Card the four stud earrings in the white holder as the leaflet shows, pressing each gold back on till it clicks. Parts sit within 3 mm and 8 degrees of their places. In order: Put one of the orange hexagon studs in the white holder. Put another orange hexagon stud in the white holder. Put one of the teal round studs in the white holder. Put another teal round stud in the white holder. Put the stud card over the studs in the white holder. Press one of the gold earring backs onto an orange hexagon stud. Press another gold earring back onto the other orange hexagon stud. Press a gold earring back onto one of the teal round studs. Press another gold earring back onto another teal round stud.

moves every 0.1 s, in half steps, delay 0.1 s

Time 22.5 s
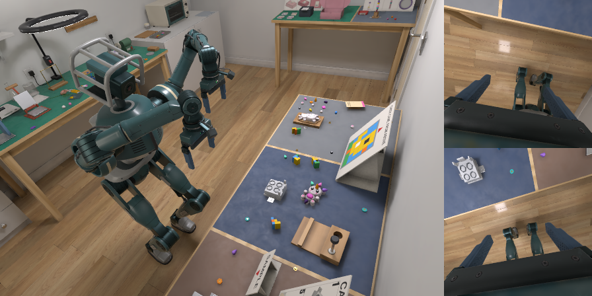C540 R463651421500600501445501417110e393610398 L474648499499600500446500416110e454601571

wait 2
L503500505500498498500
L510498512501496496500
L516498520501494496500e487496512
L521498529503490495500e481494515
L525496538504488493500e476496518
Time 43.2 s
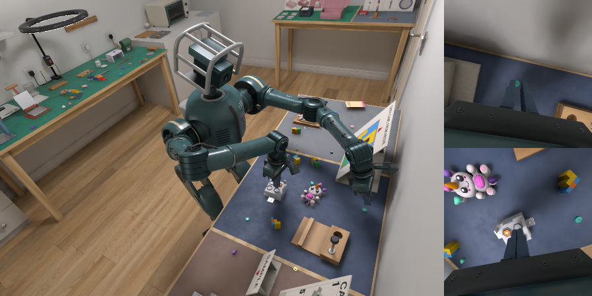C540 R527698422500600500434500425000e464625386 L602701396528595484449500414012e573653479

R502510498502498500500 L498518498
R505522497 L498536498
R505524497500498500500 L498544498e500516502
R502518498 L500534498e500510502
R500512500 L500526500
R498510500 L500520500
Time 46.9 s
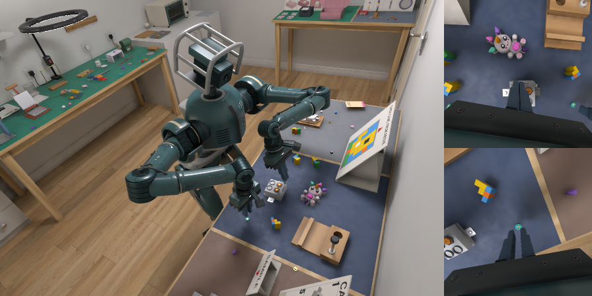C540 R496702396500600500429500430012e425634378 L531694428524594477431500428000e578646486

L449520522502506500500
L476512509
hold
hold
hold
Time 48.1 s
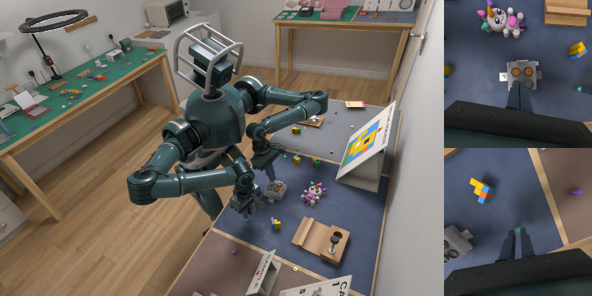C540 R496708395500600500429500430012e426636377 L524701432523594477429500430000e576649483

R498526500 L500514500
R500518500 L498510500
R500510500
hold
hold
R500504500500500498488
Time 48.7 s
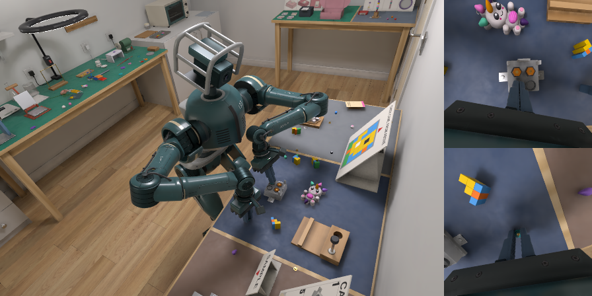C540 R496711396500600500429500430012e426637377 L524703432523594477429500430000e576650483

hold
hold
hold
hold
hold
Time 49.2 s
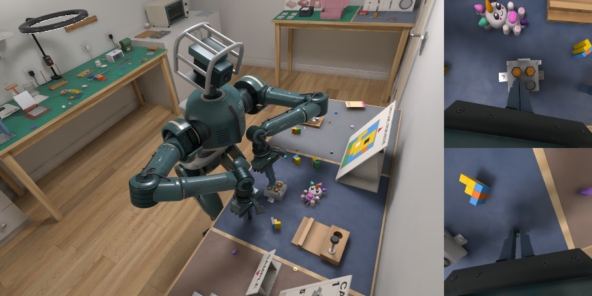C540 R496711396501600500429501430002e426637377 L524703432523594477429500430000e576650483

hold
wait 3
L500500500500500502510
L500500500500500502508
hold
hold
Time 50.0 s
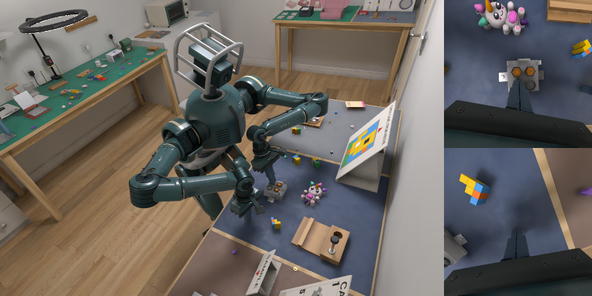C540 R496711396501600500429500430000e426637377 L524703432522595477429499430000e577650483

hold
hold
R500486500 L504482503
R502452502e496476507 L511452508
R513424515 L529442528502496500500
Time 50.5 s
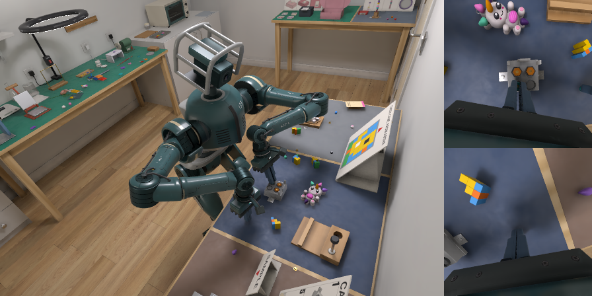C540 R496709396501600500429501430000e425636377 L525701432522595477429500430006e577648484

R531418537 L555462554502492502500
R549438559 L573486572503490505540
R564466576500500502500e589456514 L582498580503490507540
R571490583e604462519 L582500580503490505540
R571500585e605472525 L580502579503490505540
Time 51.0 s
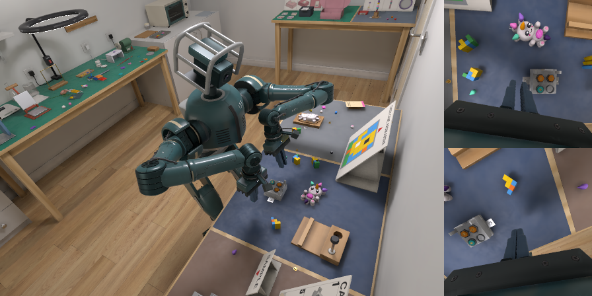C540 R508694409500600500429500430000e442625381 L541694448520596480434498425020e590648508

R564508578e597486525 L578502579505490505540
R552518565e581496524 L580502579505490505538
R536520544e556500517 L580500579503490505500
R516512520 L580500579503488505500
L580500579503488505500
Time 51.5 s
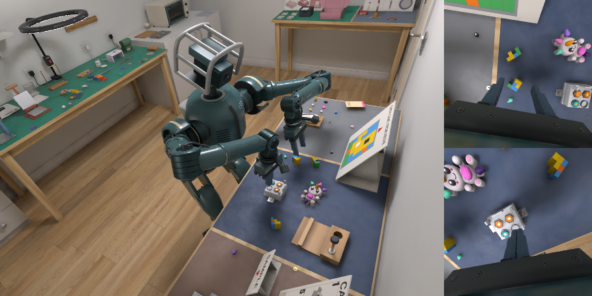C540 R521697425500600500429500430000e460623386 L562694468517597484441497419065e594652542

L580502579505490505500
R500500500 L580500579503490505500
L580500579503490505500
L578500579504490503500
L580502579505490503500
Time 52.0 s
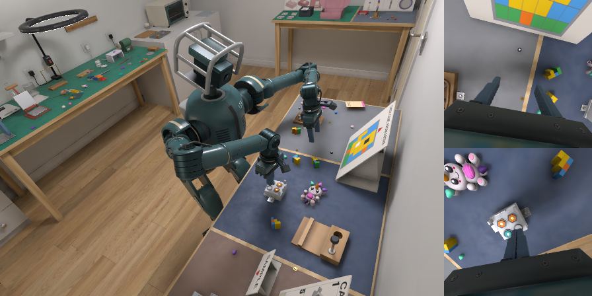C540 R521697425500600500429500430000e460623386 L583694489514598488449496414072e584655570

L580500579505490505500
L580500579503488505500
L578500579503490505500
L578500579503490505500
L578500579503490505500
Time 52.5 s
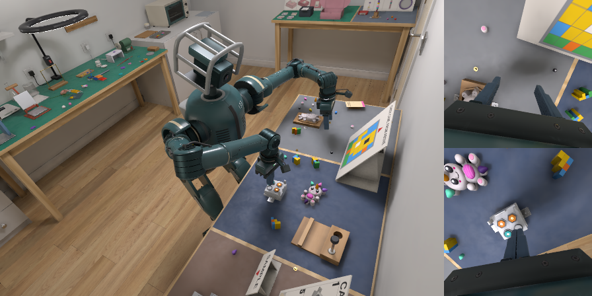C540 R521697425500600500429500430000e460623386 L604694509510599492457497410072e574656584

L580500579503490505500
L580500579503490505500
L579500577503488505500
L579500577504488503500
L581500577504490503500
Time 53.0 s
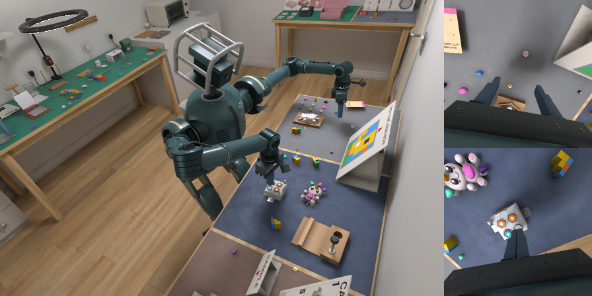C540 R521697425500600500429500430000e460623386 L624694529506600495466497406072e572656587

L581500577503490505500
L579502575503490505500
L579504575505490505500
L581506575505490505500
Re500500500 L572516567504490503500e533494456
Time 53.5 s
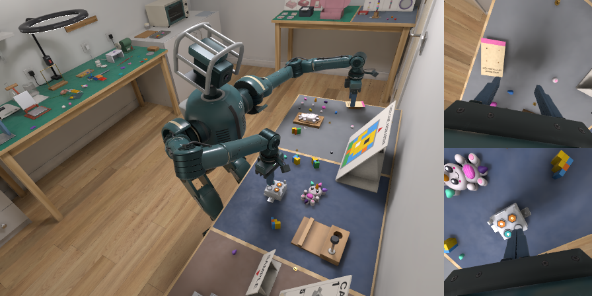C540 R521697425500600500429500430000e460623386 L645695550501600498474498403072e578656579

L557528554502492502500
L538526534502494500500
L518518514
hold
L500498498502500498500
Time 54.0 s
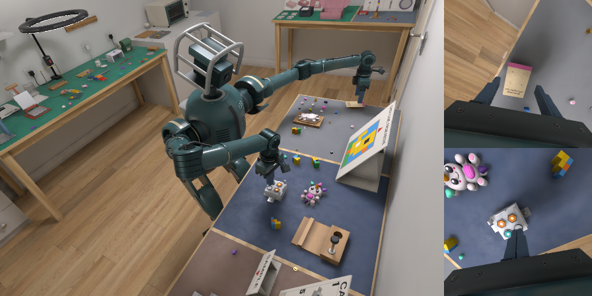C540 R521697425500600500429500430000e460623386 L656700560499600499479499402072e583655573

hold
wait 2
L500500500
hold
R500508500 L502510500
R498520502 L502524500
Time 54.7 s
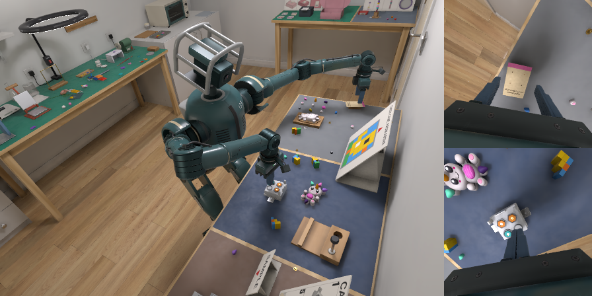C540 R521697425500600500429500430000e460623386 L656700560500600500479500402072e583656573

R498528502 L504534501
R500524500 L504534503
R502516500 L502528500
R500510500 L500522500
R500508500 L500514500
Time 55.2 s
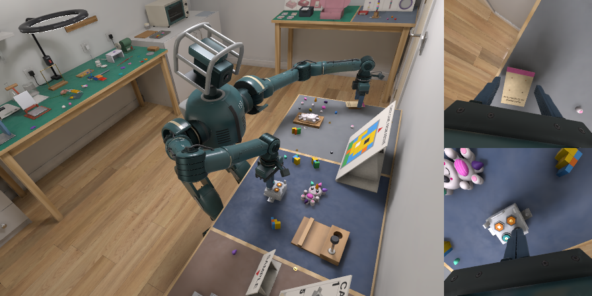C540 R521703425500600500429500430000e462626385 L656707560500600500479500402072e583657574

L500506500
hold
L500500500500498500479
hold
L500500500500500500500
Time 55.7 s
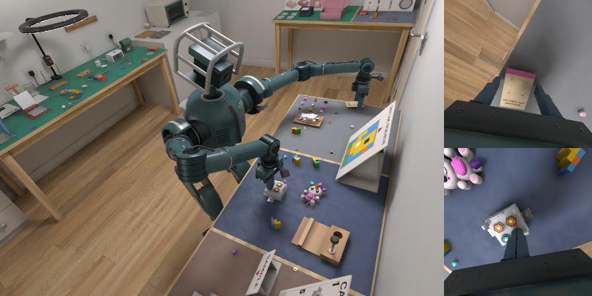C540 R521704425500600500429500430000e462626385 L656709560500600500480500402067e583657574

hold
hold
hold
L500500500500500500493
L500500500500500500504
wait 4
R500500500500500500510
R500500500500500500508
hold
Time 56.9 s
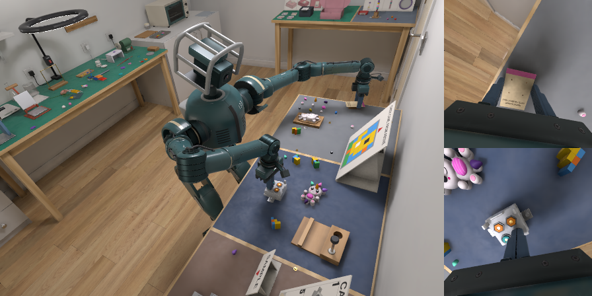C540 R521704425500600500429500430006e462626385 L656709560500600500480500402055e583657574

hold
R501482494 L498480498
R503452486 L495446495
R506442460 L479428482
R511462425e465498489 L455436458500504500500
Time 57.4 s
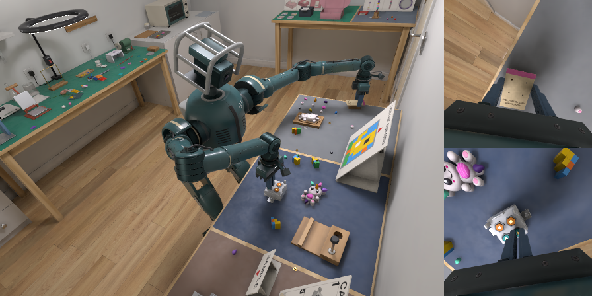C540 R522697423500600500429500430006e458624385 L656702559500600500480500402055e582656574

R516486397500500500511e468510486 L435460436500506500500
R518498387 L423480424500506500500
R518500389 L420496421500506502500
R518500389 L418502419500506502500
R516500389 L418502419500506502500
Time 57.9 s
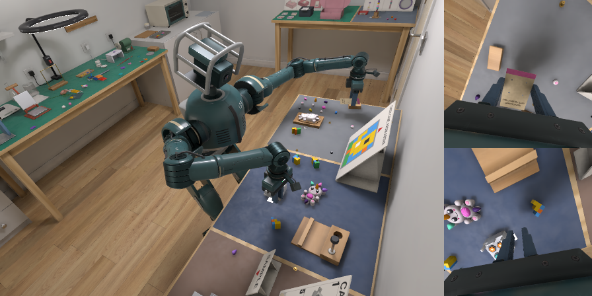C540 R525694397500600501429501430017e452629381 L638694542501600500475501403055e576656583

R514500387 L416502418500506502500
R512500386e511514496 L418502419500506502500
R512500386 L419502417498506502500
R512506388 L417502416498506502500
R510516390 L417502416499506504500
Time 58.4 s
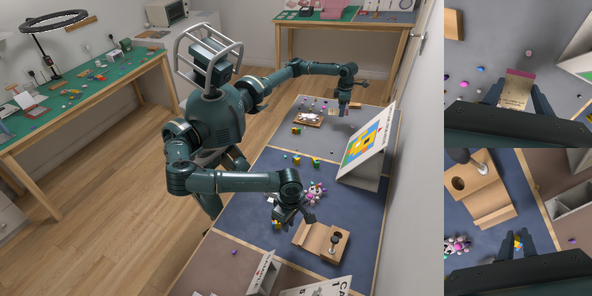C540 R528694367500600501429501430017e455634380 L616694521501600500470500405055e576656582

R509528404 L419502417500506502500
R508540428 L419500417500506502500
R507538456e518520504 L419500417500506502500e532494451
R504522482e510510502 L419500417500506502500e538490444
L418500419498506502500
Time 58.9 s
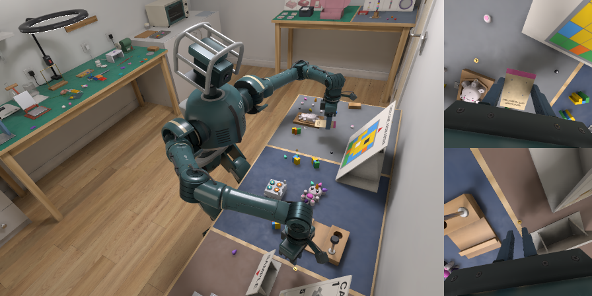C540 R529702348500600501429501430017e462640380 L595694500500600501465500406055e584655570

L418502419500506502500
L418500419500506500500
L418500419500506500500
L418500419498508502500
L418500419498506502500e519488396
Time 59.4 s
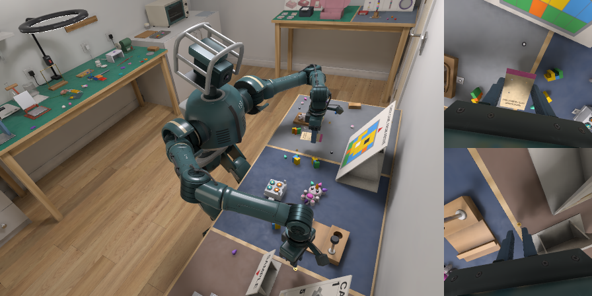C540 R530702348500600500429500430017e462641380 L573694479500600501460501408055e593654547

L418500419500506502500e510486386
L418500419500506500500e503488382
L418500419500506500500e493490380
L420500419498506500500e484486387
L420502419498506502500
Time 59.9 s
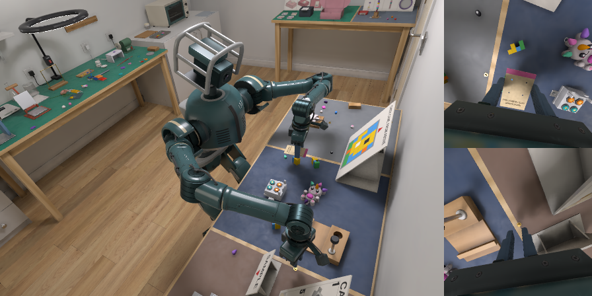C540 R530702348501600500429500430017e462641380 L552694458500600501455501411055e592650516

L420506419498506502500
L427516426500506502500
L440528441500506500500
L462530464
L485516485
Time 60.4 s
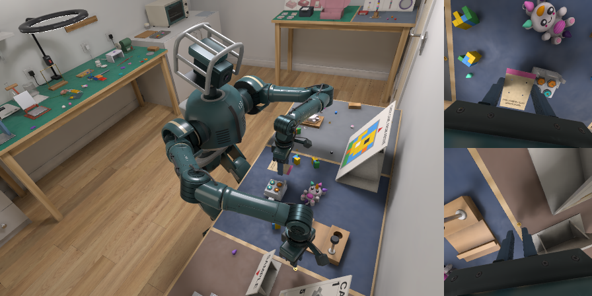C540 R530702348501600500429500430017e462641380 L534698440500600501450501413055e584651494

hold
hold
L500500500
hold
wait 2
L485502473
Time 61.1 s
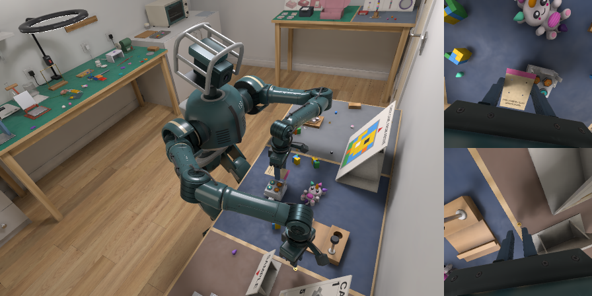C540 R530702348501600500429500430017e462641380 L533700439499600500450500413055e584651494

L470504447
R500500498 L465510440500502500500
L471512451
L483512472498500502500
R500504500 L494510489
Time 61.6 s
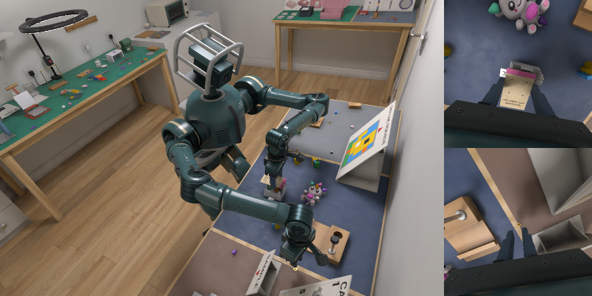C540 R530702348501600500429500430017e462641380 L526702427499600501450500414055e576653483

R498518498 L500508500
R498532498 L502510500
R498538498 L500514500
R498534498 L500514500
R500526498 L500508500
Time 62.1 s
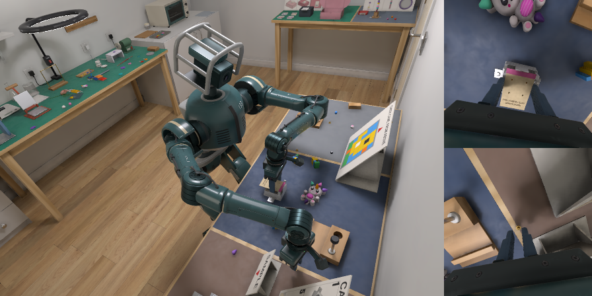C540 R530708348500600500429500430017e462644379 L526704427499600500450499413055e577654483

R500518498
R500510500
hold
hold
R500500500500500500483
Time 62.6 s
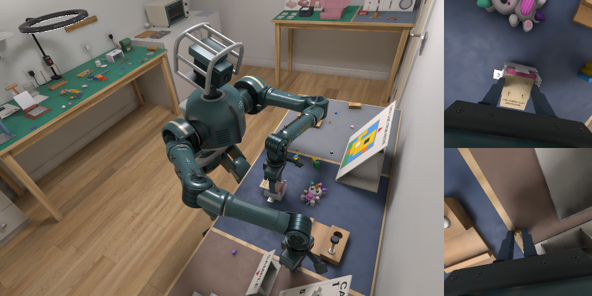C540 R529712347500600500429500430017e462645379 L526705427499600500450499413055e577654483

hold
hold
hold
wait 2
L500500500500500500510
L500500500500500500509
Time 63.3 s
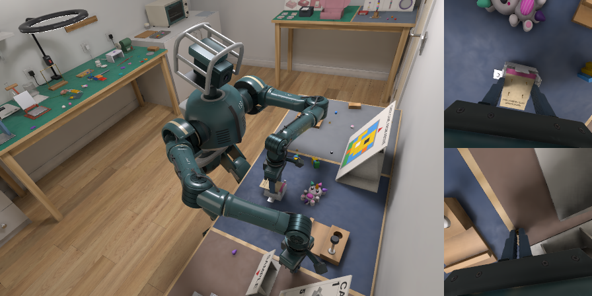C540 R529712347500600500429500430006e462645379 L526705427499600500450499413055e577654483

hold
hold
R500480500 L501482504
R500446500 L506448509
R500420512 L525436529500502500500e520462531
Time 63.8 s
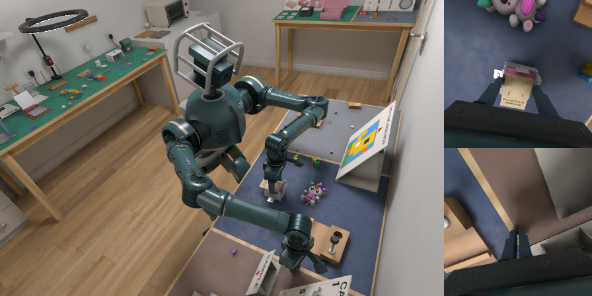C540 R529709347501600500429500430006e462643379 L526703427499600500450499413064e577652484

R498416532500496502500 L549454559500508500500
R494436562500492502500 L570480581500510500460
R488468589502488502500 L576494589500512498460
R477492604502486500500 L574498588502512498460
R468502608502486500500e452478497 L576500589502510500466
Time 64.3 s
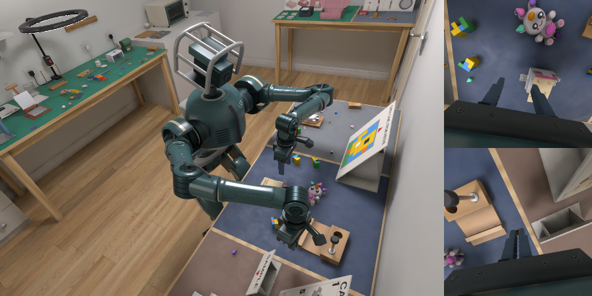C540 R528694362500600500434500425006e454634379 L541694444500600499444499417047e589650505

R462502609502486500500e455478499 L578502591502510500500
R460502608502486500500e461482500 L578502591500510498500
R461500606502486500500 L576500591500512498500
R461502606502486500500 L576500591502512498500e500502622
R464502597502486500500 L576500591502510500500
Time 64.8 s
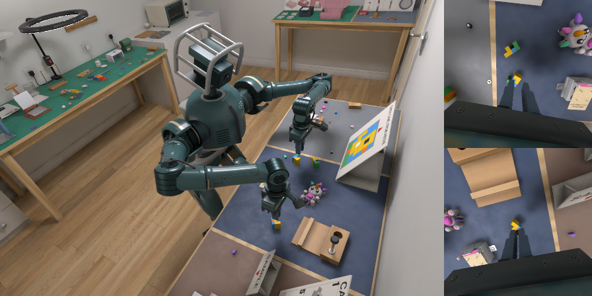C540 R519694389500600500444500417006e444629379 L561694468500600499436499423017e594653537

R470502582502488500500 L576500589502510500500
R479502557 L569502583502510498500
R490500529 L560500569500508498500
L542500547500506498500
R500500500500498500500 L520500522
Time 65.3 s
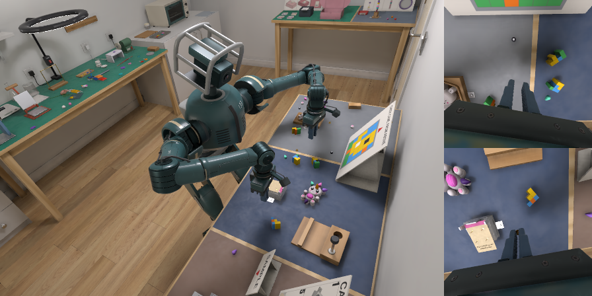C540 R513694404500600500449500414006e443628380 L579694488500600499430499429017e588655562

L505500505
hold
hold
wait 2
B499504500
B497511500
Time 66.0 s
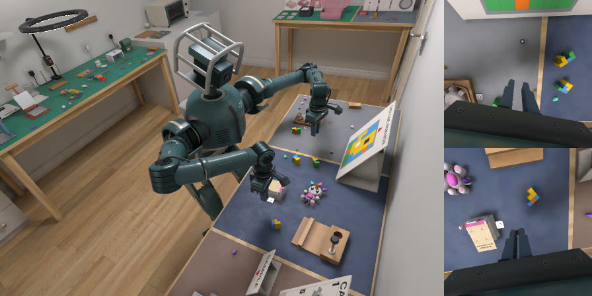C540 R513694404500600500450500413006e443628380 L580694489500600500429500430017e588655563

B495520499
R502500502 B493527499
B492531499
B492532499
B493531499
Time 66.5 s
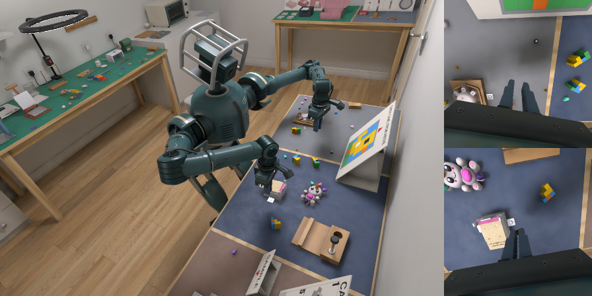C540 R519694415500600500450500414006e450628392 L586694500500600500429500430017e596655575

B493528499
B494523500
B496516500
B499508500
hold
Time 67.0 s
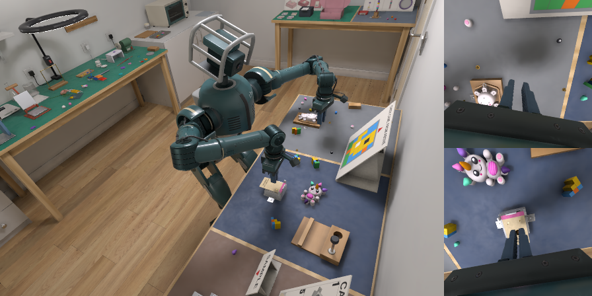C540 R526694426500600500449500414006e456628401 L593694511500600500429500430017e601655584

hold
hold
hold
R503500495500510500500 L518500520
R505500487500520500500 L537500542
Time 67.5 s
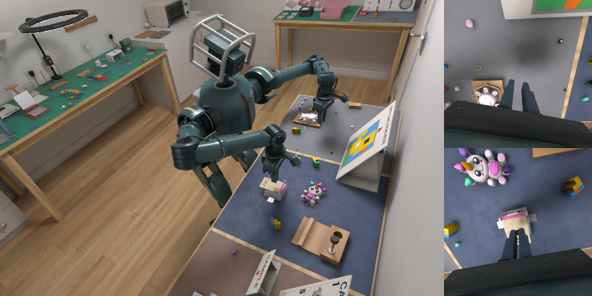C540 R526694425500600500449500414006e456628401 L593694510500600500429500430017e601655585

R507504483500526500500 L551500561
R507506483500528500500 L558504567
R507508485500524500500 L558516567
R504508489500520500500 L553530562
L540538547502500500500
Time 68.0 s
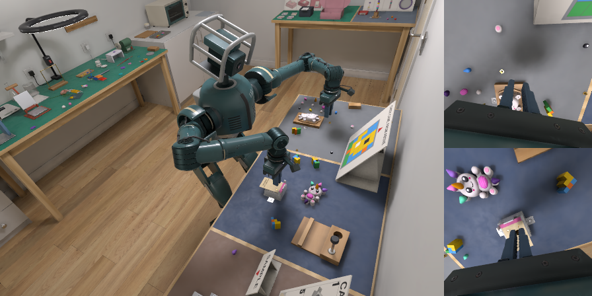C540 R527696422500600500431500427006e456629401 L607696526500600499429500430017e592656600

R500502498 L527538530
L513526515
L505510505500500500500
hold
hold
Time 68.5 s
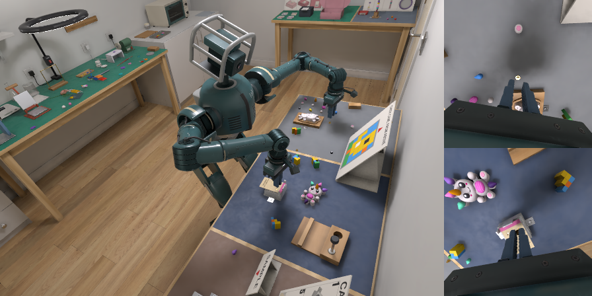C540 R528696421500600500429500429006e456629401 L612703532500600500429500430017e590656603

hold
hold
hold
L500498498
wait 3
R497514504
R497526505
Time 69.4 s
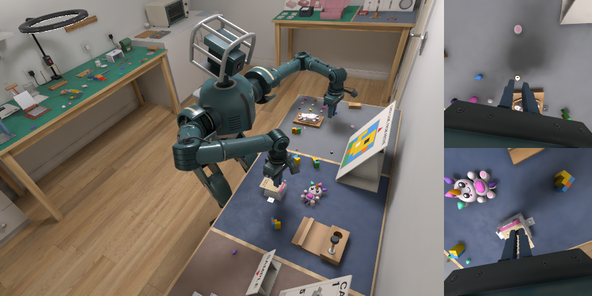C540 R528696421500600500429500429006e456629401 L612703531500600500429500430017e590656603

R497528504
R498518502
R500510500
hold
R500500500
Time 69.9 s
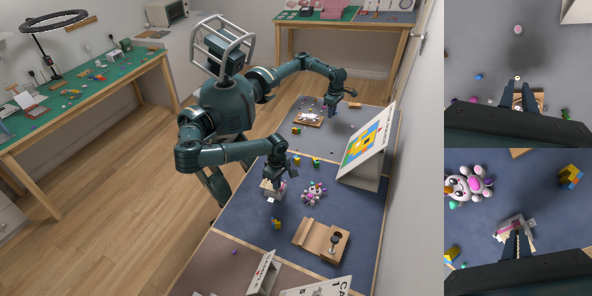C540 R527701422500600500429500429006e457631400 L612703531500600500429500430017e590656603

hold
hold
hold
R500506500
R500514500 L500504500
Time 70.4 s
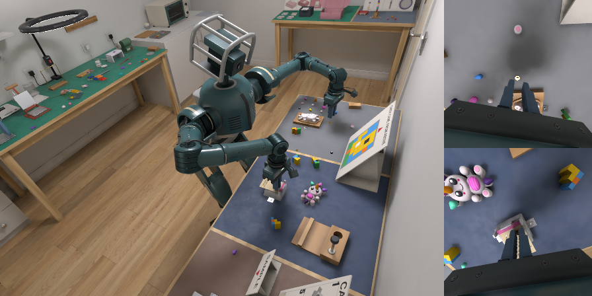C540 R527701422500600500429500429006e457631400 L612703531500600500429500430017e590656603

R500516500e504500501 L500518500
R500514500 L500534502
R500516500 L500540502
R500516500 L500534502
R500508500 L500526500
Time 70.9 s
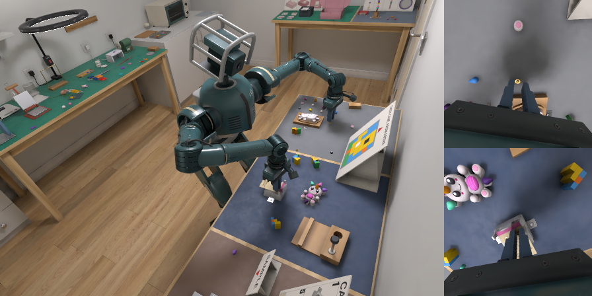C540 R527703422500600500429500429006e457631400 L612710532500600500429500430017e589657603

R500500500 L502518500
R500498500 L500510500
R500498500
L500500500
L502500498500500500483
